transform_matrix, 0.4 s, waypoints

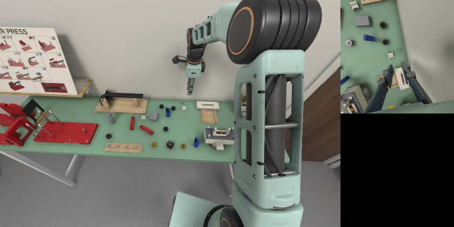R 587 225 145, 12 2 -99, 96 25 12, 28. Base. Camera -6 157 654, 61 18 -77, 29 -96 0
matrix: -0.250 0.961 0.120 0.587 0.968 0.250 0.018 0.225 -0.012 0.121 -0.993 0.145; gripper: 0.028
base: 0.000 0.000 0.000

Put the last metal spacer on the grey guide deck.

matrix: -0.178 0.972 0.154 0.611 0.984 0.176 0.030 0.264 0.002 0.157 -0.988 0.089
base: 0.001 0.000 0.000
